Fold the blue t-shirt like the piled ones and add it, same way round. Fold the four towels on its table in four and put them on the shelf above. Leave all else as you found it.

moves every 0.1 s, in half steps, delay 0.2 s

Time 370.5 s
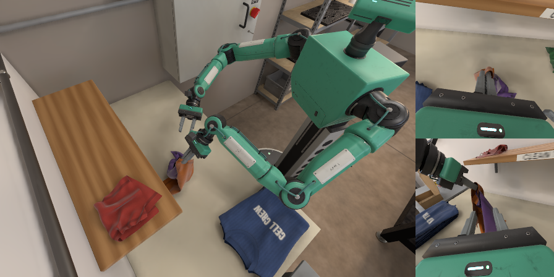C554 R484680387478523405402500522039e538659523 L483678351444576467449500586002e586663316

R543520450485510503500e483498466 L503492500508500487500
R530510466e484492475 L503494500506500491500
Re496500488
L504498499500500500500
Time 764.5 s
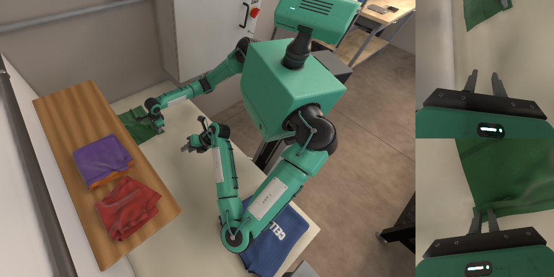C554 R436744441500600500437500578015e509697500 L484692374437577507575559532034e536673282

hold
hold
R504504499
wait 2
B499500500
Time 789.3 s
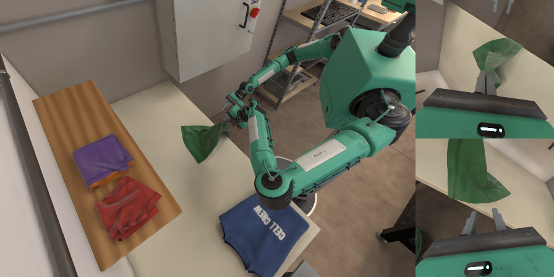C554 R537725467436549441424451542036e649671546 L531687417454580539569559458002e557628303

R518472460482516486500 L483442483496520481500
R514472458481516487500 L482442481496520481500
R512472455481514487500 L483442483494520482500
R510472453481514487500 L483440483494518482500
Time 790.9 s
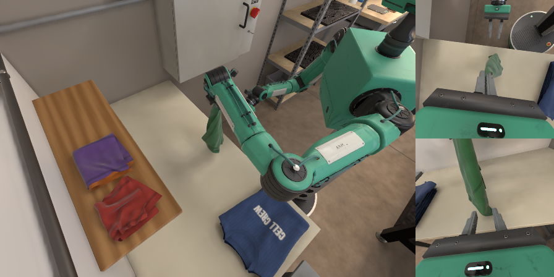C554 R545708438431547444437499577036e663697514 L518650407509592539561526425002e555605302

hold
hold
hold
hold
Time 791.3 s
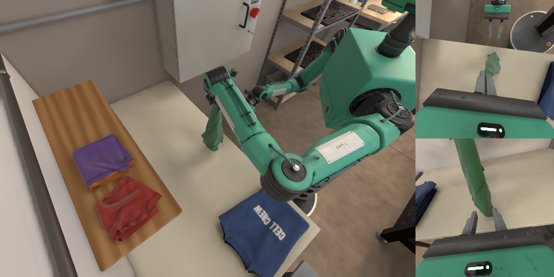C554 R545708438431547444437499577036e663697514 L518650407509592539561526425002e555605302

hold
hold
hold
hold
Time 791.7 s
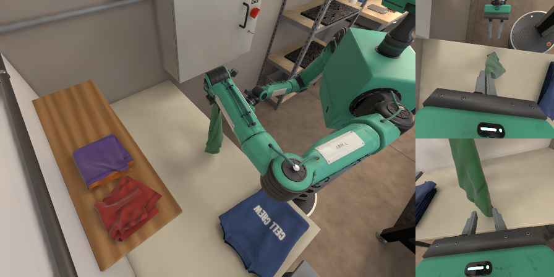C554 R545708438431547444437499577036e663697514 L518650407509592539561526425002e555605302

hold
hold
hold
hold
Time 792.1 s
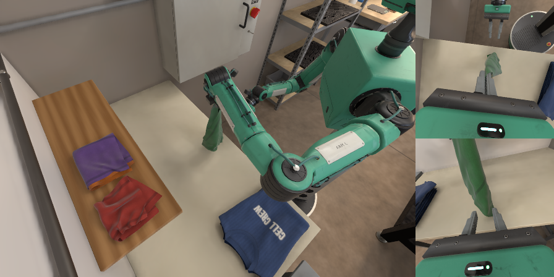C554 R545708438431547444437499577036e663697514 L518650407509592539561526425002e555605302

hold
hold
hold
hold
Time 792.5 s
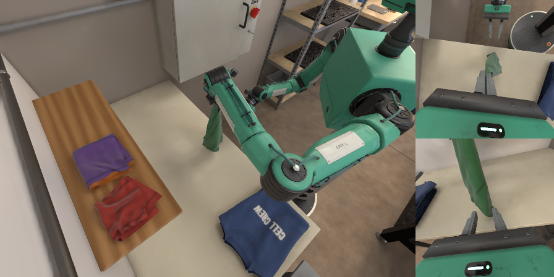C554 R545708438431547444437499577036e663697514 L518650407509592539561526425002e555605302

hold
hold
hold
hold
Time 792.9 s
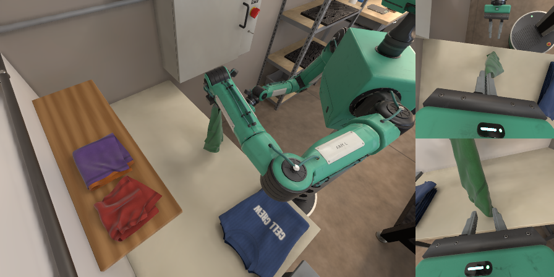C554 R545708438431547444437499577036e663697514 L518650407509592539561526425002e555605302

hold
hold
hold
hold
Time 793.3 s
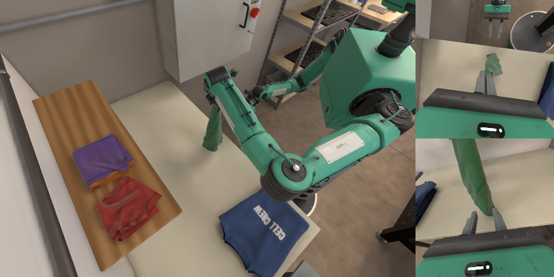C554 R545708438431547444437499577036e663697514 L518650407509592539561526425002e555605302

hold
hold
hold
hold
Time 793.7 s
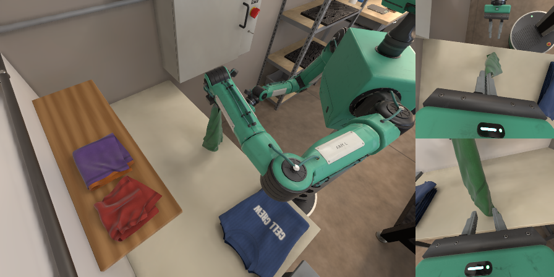C554 R545708438431547444437499577036e663697514 L518650407509592539561526425002e555605302

hold
hold
hold
hold
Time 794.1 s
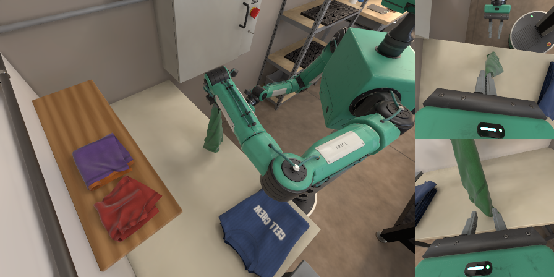C554 R545708438431547444437499577036e663697514 L518650407509592539561526425002e555605302

hold
hold
hold
hold
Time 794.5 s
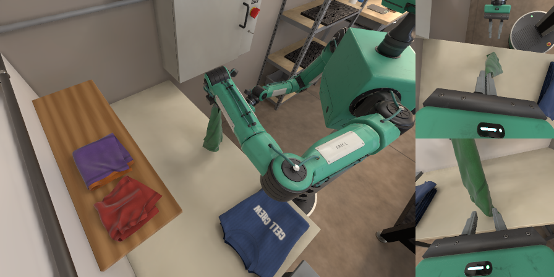C554 R545708438431547444437499577036e663697514 L518650407509592539561526425002e555605302

hold
hold
L500494500489498508500
L499488498478496518500
L499486498472496523500
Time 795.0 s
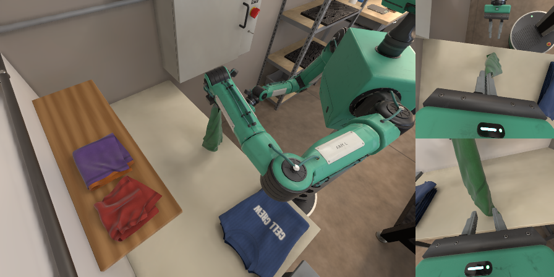C554 R545708438431547444437499577036e663697514 L518650407508592538561526425002e554604303

L500486497472496523500
L498486497474496522500
L498486497474496522500
L496486495474494522500
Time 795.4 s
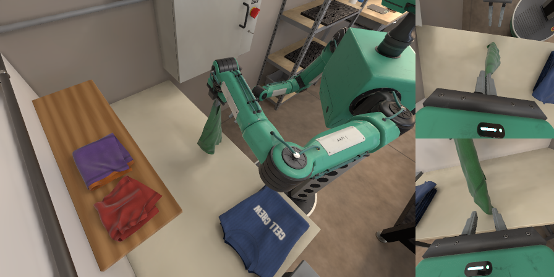C554 R545708438431547444437499577036e663697514 L517648406492598520559520422002e552596309

L498486497474494522500e491460536
L499486496474496522500
L499486496474496522500
L498486497474496522500
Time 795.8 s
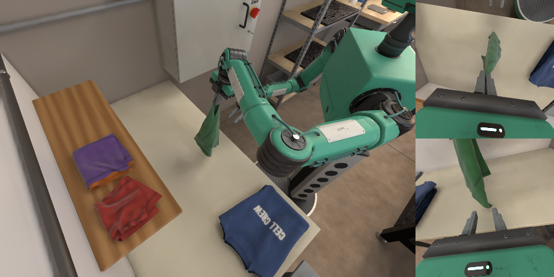C554 R545708438431547444437499577036e663697514 L516645405477597500560514421002e550588316

L498486497474496522500
L499486496474496519500
L499486496474496519500
L499486496474496522500
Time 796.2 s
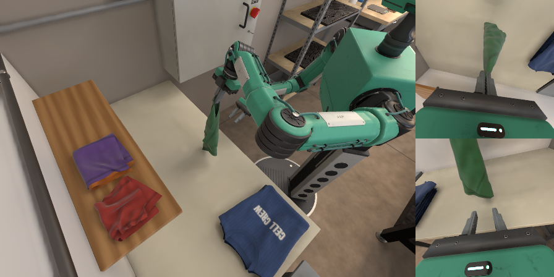C554 R545708438431547444437499577036e663697514 L515643405462590481560508421002e549583325

L499486496474494522500e496476550
L498488497474494522500e501462553
L498488497475496520500e507452554
L500490497485498513500e506468535
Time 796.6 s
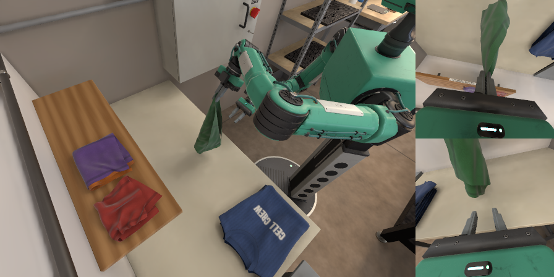C554 R545708438431547444437499577036e663697514 L514640404451578463562502422002e548576335

Le502490513
hold
hold
hold
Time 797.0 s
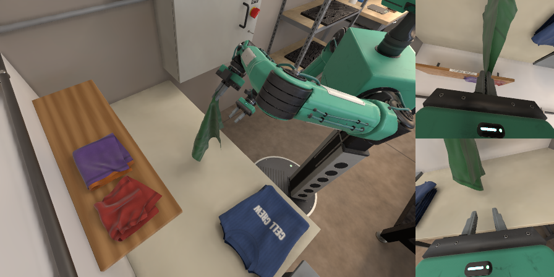C554 R545708438431547444437499577036e663697514 L514639404445570455563500422002e549572339

hold
hold
hold
hold
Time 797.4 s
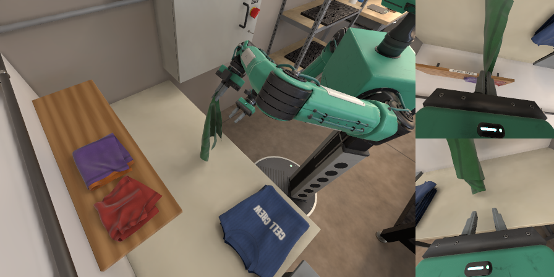C554 R545708438431547444437499577036e663697514 L514639403445571455563500422002e549572339

hold
hold
hold
hold
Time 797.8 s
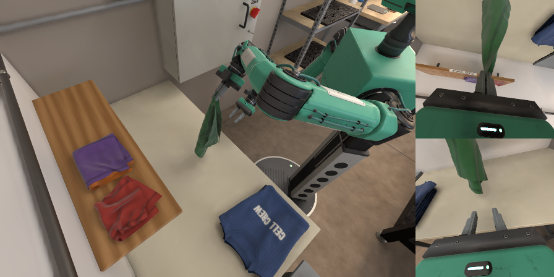C554 R545708438431547444437499577036e663697514 L514639403445571455563500422002e549572339

hold
hold
hold
hold
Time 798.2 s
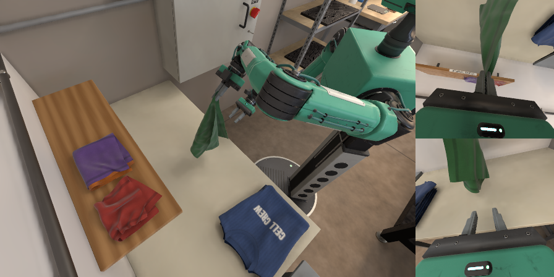C554 R545708438431547444437499577036e663697514 L514639403445571455563500422002e549572339

hold
hold
hold
hold
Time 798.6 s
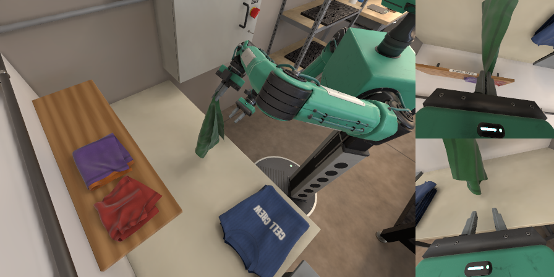C554 R545708438431547444437499577036e663697514 L514639403445571455563500422002e549572339

hold
hold
hold
hold
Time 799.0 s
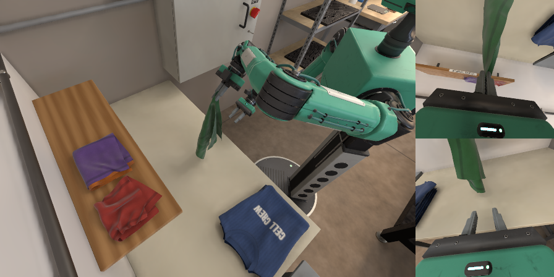C554 R545708438431547444437499577036e663697514 L514639403445571455563500422002e549572339

hold
hold
hold
hold
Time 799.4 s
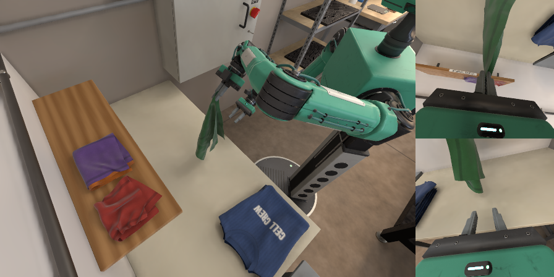C554 R545708438431547444437499577036e663697514 L514639403445571455563500422002e549572339

hold
hold
hold
hold
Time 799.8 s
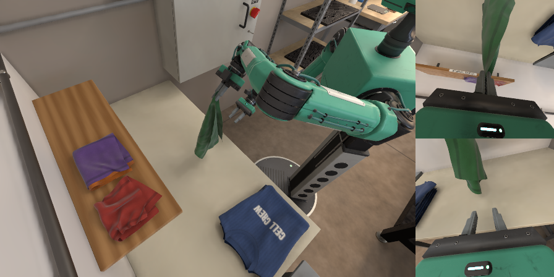C554 R545708438431547444437499577036e663697514 L514639403445571455563500422002e549572339

hold
hold
hold
hold
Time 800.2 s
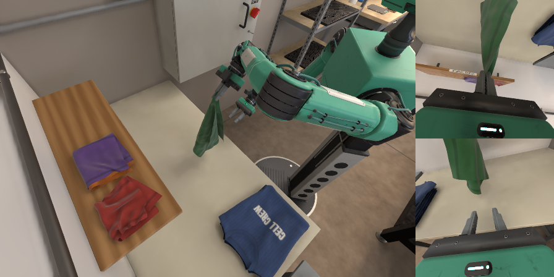C554 R545708438431547444437499577036e663697514 L514639403445571455563500422002e549572339

hold
hold
hold
hold
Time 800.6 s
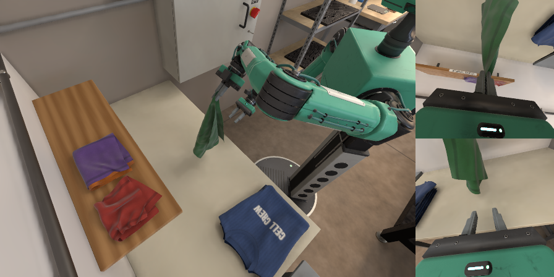C554 R545708438431547444437499577036e663697514 L514639403445571455563500422002e549572339

hold
hold
hold
hold
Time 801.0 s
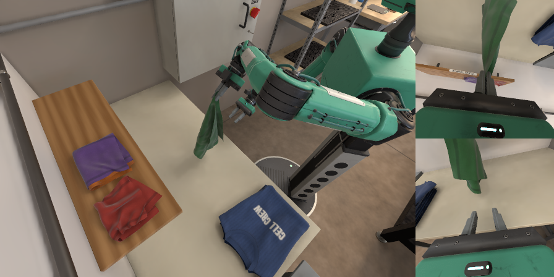C554 R545708438431547444437499577036e663697514 L514639403445571455563500422002e549572339

hold
hold
hold
hold
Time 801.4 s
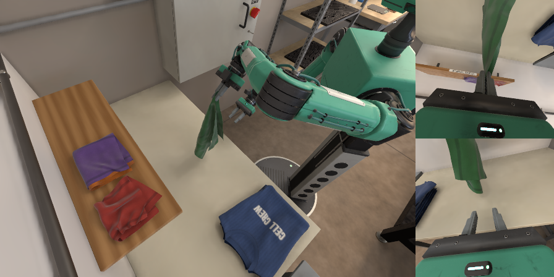C554 R545708438431547444437499577036e663697514 L514639403445571455563500422002e549572339

hold
hold
hold
hold
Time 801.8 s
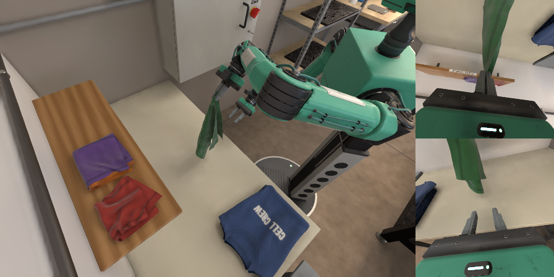C554 R545708438431547444437499577036e663697514 L514639403445571455563500422002e549572339

hold
hold
hold
hold
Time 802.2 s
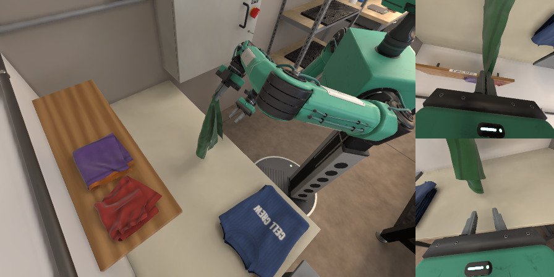C554 R545708438431547444437499577036e663697514 L514639403445571455563500422002e549572339

hold
hold
hold
hold
